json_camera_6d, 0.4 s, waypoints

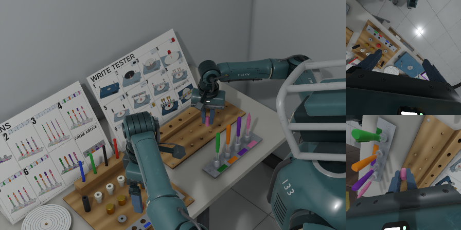R 121 17 1698, 3 74 68, -99 -9 14, 16. L -65 181 1195, 4 74 67, -27 65 -71, 110. Base. Camera 2134, -4 -74 -67
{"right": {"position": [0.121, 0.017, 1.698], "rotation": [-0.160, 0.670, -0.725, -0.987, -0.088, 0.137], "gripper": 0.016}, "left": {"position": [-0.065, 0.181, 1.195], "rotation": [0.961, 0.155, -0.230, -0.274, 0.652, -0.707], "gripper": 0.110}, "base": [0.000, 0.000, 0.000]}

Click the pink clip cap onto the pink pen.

{"right": {"position": [0.191, -0.019, 1.675], "rotation": [0.370, 0.613, -0.698, -0.928, 0.275, -0.251], "gripper": 0.000}, "left": {"position": [-0.065, 0.181, 1.194], "rotation": [0.961, 0.156, -0.229, -0.274, 0.652, -0.707], "gripper": 0.110}, "base": [0.000, 0.000, 0.000]}
